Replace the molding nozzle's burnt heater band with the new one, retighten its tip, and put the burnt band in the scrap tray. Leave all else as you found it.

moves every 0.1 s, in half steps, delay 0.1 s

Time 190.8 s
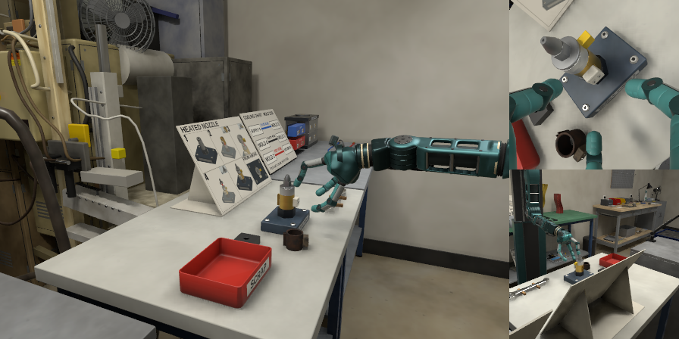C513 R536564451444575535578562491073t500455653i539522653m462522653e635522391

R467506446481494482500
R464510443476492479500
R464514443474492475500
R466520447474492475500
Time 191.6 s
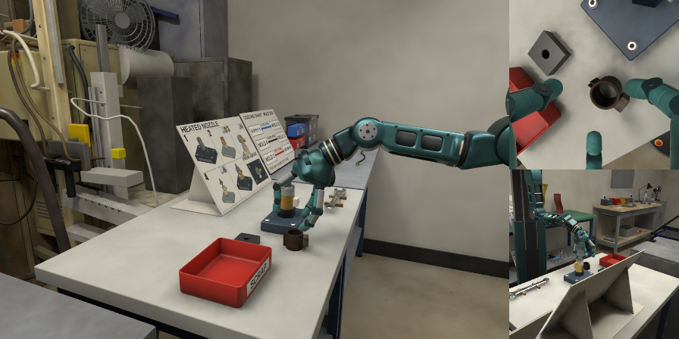C513 R524570429466594506593534486073t500455653i539522653m462522653e621522399

R502500501500500500500
R502508501
R501530503498504499500
R499550504
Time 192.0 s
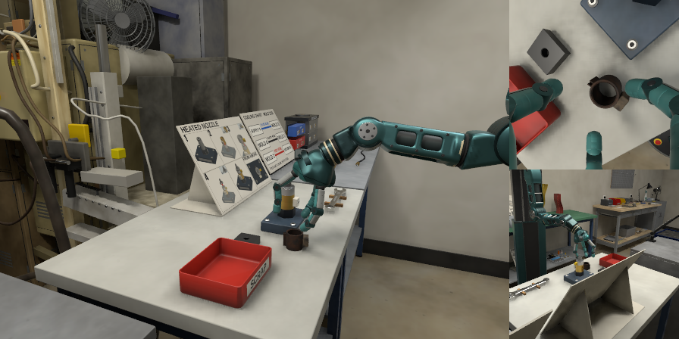C513 R524570429466594506593534486073t500455653i539522653m462522653e621522399

R499556502
R502550501500502500500
R502538501
R500526500
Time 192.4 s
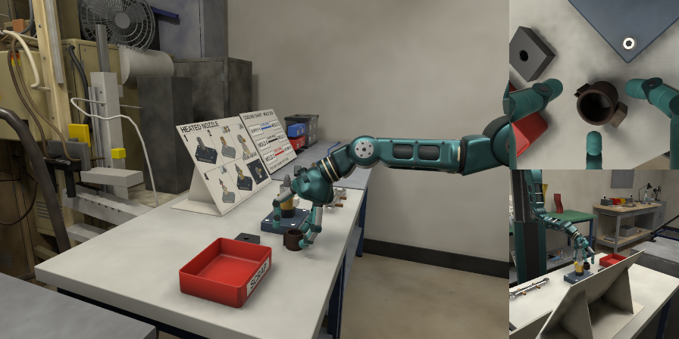C513 R524581430467594505593533483073t500455653i539522653m462522653e620521399

R500514500
hold
hold
Rt500502500i499499500m501499500
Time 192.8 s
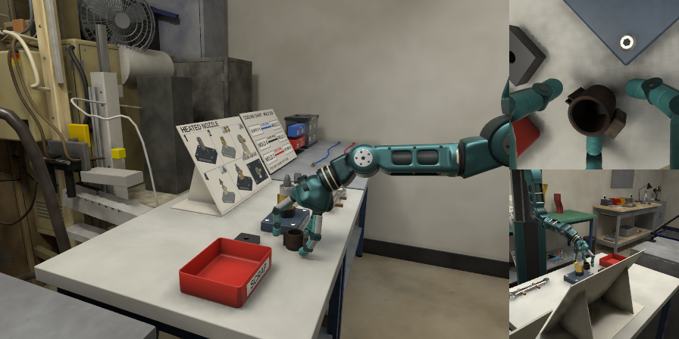C513 R524585430467594506593534483073t500455653i539522653m462522653e619521400

Rt500506500i496497500m505497500
hold
Rt500506500i495497500m505497500
Rt500506500i495497500m505497500
Rt500506500i495497500m505497500
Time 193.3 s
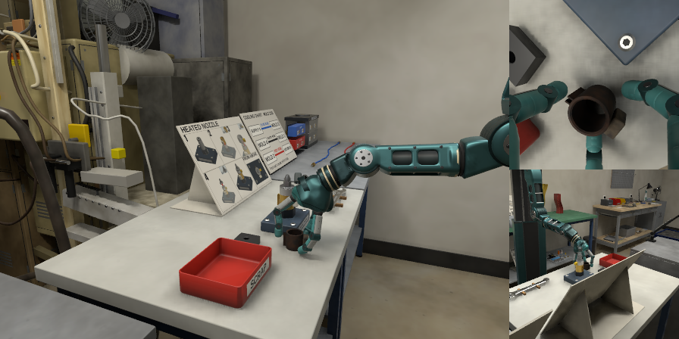C513 R524585430467594506593534483062t500461653i535520653m466519653e619521400

Rt500506500i495497500m505497500
Rt500501500i495497500m505497500
Ri495497500m505497500
Ri495497500m505497500
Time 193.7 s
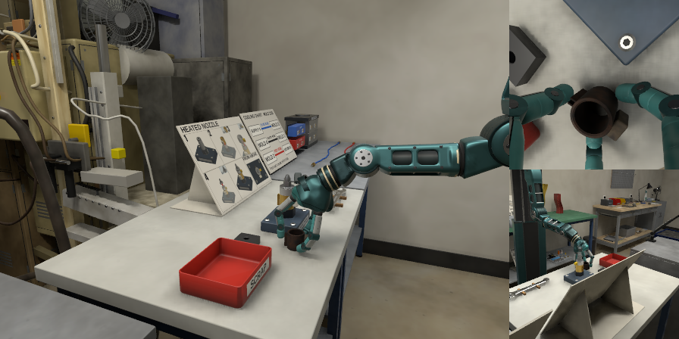C513 R524585430467594506593534483049t500467653i529517653m472516653e619521400

Ri495497500m505497500
Rt500502499i499499499m501499499
Rt500506498i494497497m506497497
Rt500511497i488493495m512493495
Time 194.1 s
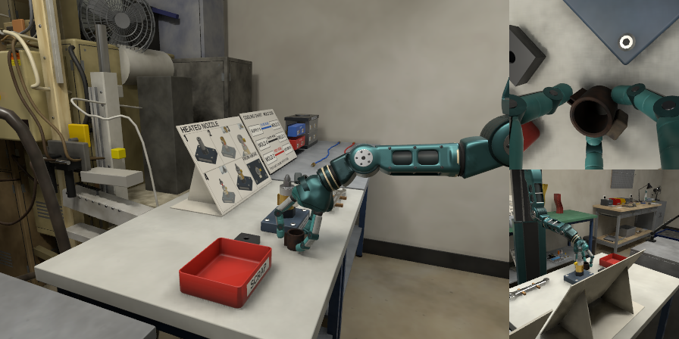C513 R524585430467594506593534483045t500466653i526515653m475514653e619521400

Rt500514495i482490492m518490492
Rt500513496
hold
hold
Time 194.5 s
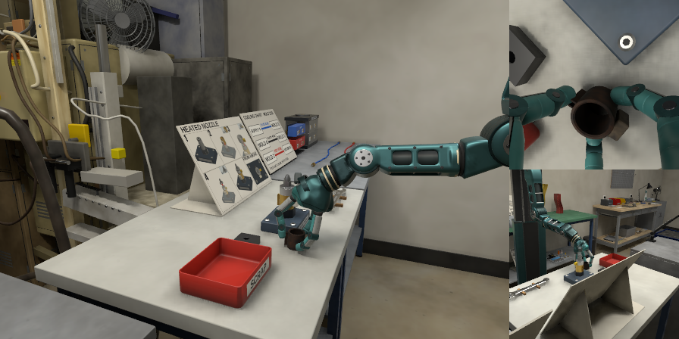C513 R524585430467594506593534483041t500469652i524514652m476514652e619521400

hold
R500498500t500511496m517491492
R500484500
R497468498
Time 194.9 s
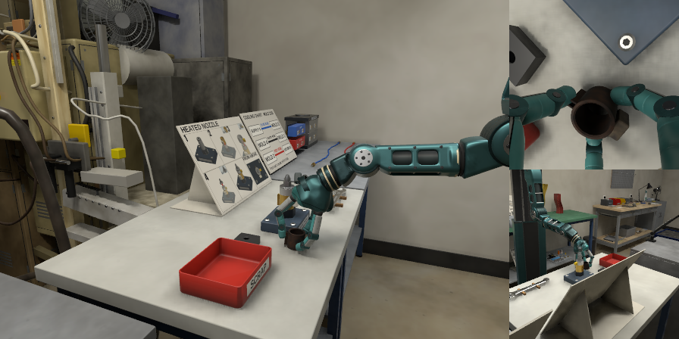C513 R524585430467594506593534483040t500470652i524514652m476514652e619521400

R485456487501496503500
R469452474501490506500i482491492m518491492
R451452459501486506500i482491492m518492492
R436458448502484504500i482492492m518492492
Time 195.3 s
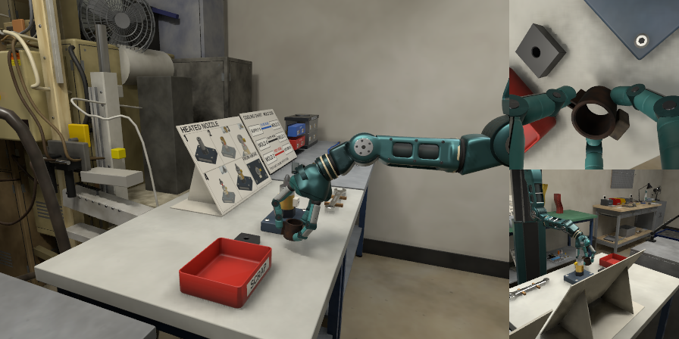C513 R521576427465593505592536486040t500470652i524514652m477514652e619521399

R428466443502484501500i482492492m518492492
R426474439500484500500i482492492m518492492
R424480438499484497500i482492492m518492492
R424488438499482494500i482492492m518492492
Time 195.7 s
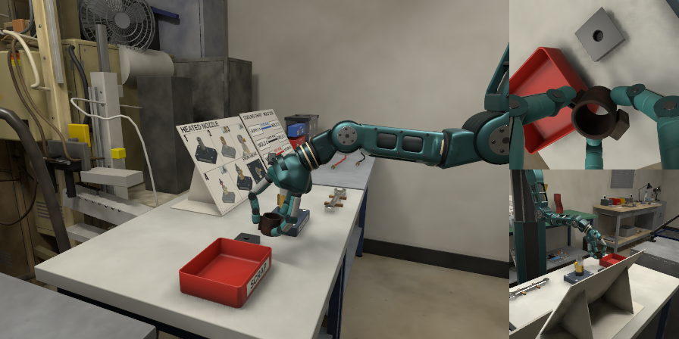C513 R506569415463593502593537497040t500470652i524514652m477514652e608519400

R424496438498482492500i482492492m518492492
R427504440500484490500i482492492m518493492
R439512451500486490500i482493492m518493492
R455518464498490492500i482493492m518493492
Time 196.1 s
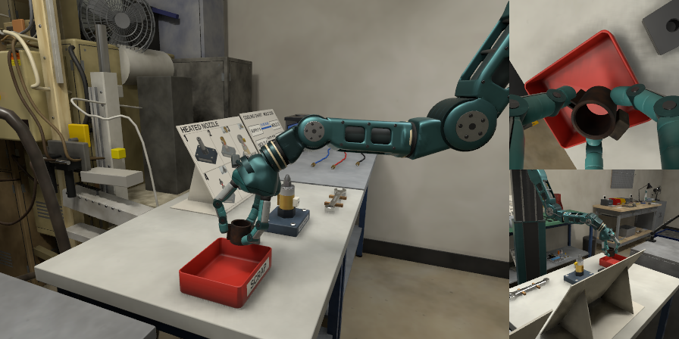C513 R490568401469595498595531509040t500470652i524514652m477514652e590513399

R476512481498494496500i482493492m518493492
Ri482493493m519493493
Ri482493493m519493493
Ri482493492m519493492
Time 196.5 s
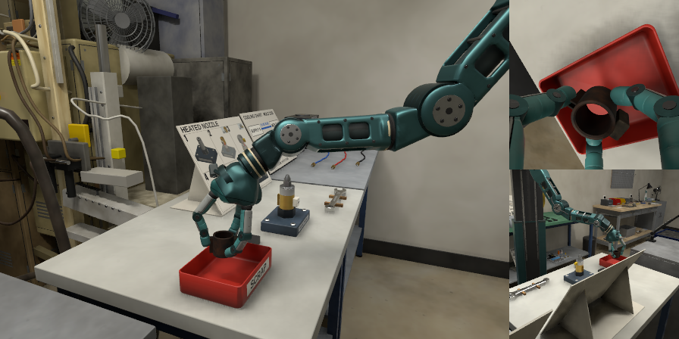C513 R484571396473596495595527514040t500470652i524514652m477514652e581507398

Ri481493493m519493492
Ri481493493m519494492
R498512499499500497500i481494493m519494492
R495534497500500493500i481494493m519494492
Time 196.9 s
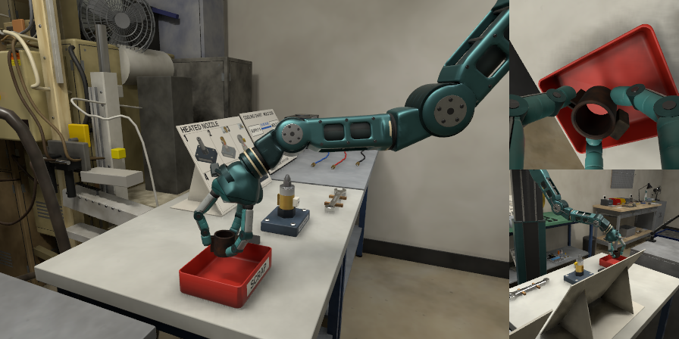C513 R484571396473596495595528514040t500470652i524514652m477514652e581507398

R495548497500500493500i481494492m519494492
R496546499501500496500i481494492m519494492
R500538500i481494492m519494492
R500528500t500510497i481494492m520494492
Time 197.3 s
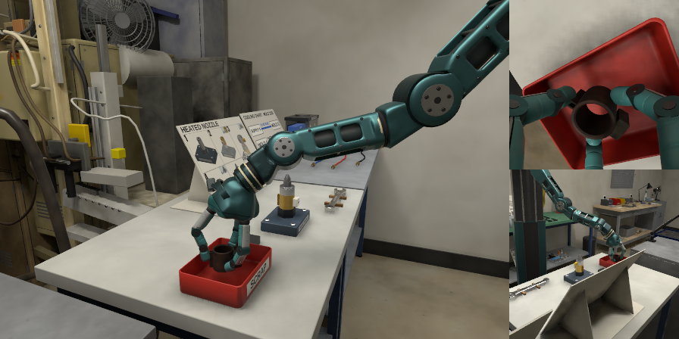C513 R483580396477597495596523514040t500470652i524514652m477514652e574502398

R502518501i481494492m520494492
Ri480494492m520494492
Ri480494492m520494492
Ri480494492m520494492
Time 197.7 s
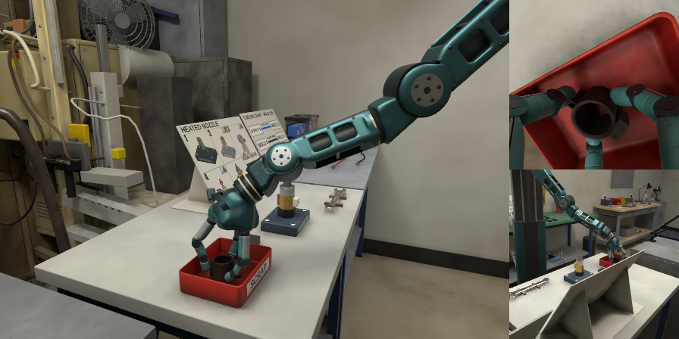C513 R483584396477597495596523514040t500470652i524514652m477514652e571499398

Ri480494492m520494492
Ri480494492m520494492
R500500500t500508498i485495495m515495494
Rt500503499i495498498m505498498
R500500500t500499500i501500500m499500500
Rt500499500
